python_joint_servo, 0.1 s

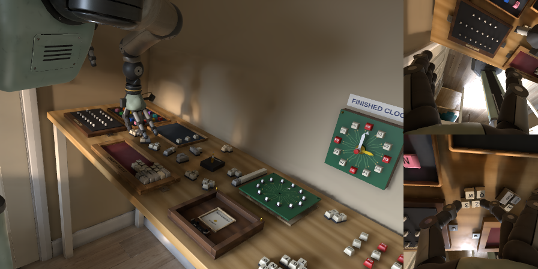R joints 83 -15 -117 53 -68 8 -97, 534 95 845, 1 -5 -100, -19 -98 5, 32, tips 0 -26 145, 23 102 130, 0 24 147, -23 99 133. L joints -36 138 27 117 -55 24 -119, 476 321 1082, 0 0 -100, 0 -100 0, 126, tips 0 76 145, 23 -74 147, 0 -74 147, -23 -74 147. Torso joints 809. Base. Camera -318 -627 1317, 82 41 -39, 49 -86 12
right.servo_j([1.442, -0.270, -2.046, 0.926, -1.182, 0.133, -1.692])
right.gripper.move(0.032)
right.move_thumb(0.000, -0.026, 0.145)
right.move_index(0.023, 0.102, 0.130)
right.move_middle(0.000, 0.024, 0.147)
right.move_ring(-0.023, 0.099, 0.133)
left.servo_j([-0.636, 2.400, 0.474, 2.040, -0.968, 0.412, -2.084])
left.gripper.move(0.126)
left.move_thumb(0.000, 0.076, 0.145)
left.move_index(0.023, -0.074, 0.147)
left.move_middle(0.000, -0.074, 0.147)
left.move_ring(-0.023, -0.074, 0.147)
torso.move(0.809)
base.move(0.000, 0.000, 0.000)

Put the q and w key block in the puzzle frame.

right.servo_j([1.444, -0.268, -2.046, 0.928, -1.183, 0.132, -1.691])
right.gripper.move(0.016)
right.move_thumb(0.000, -0.022, 0.143)
right.move_middle(0.000, 0.018, 0.145)
right.move_ring(-0.023, 0.101, 0.130)
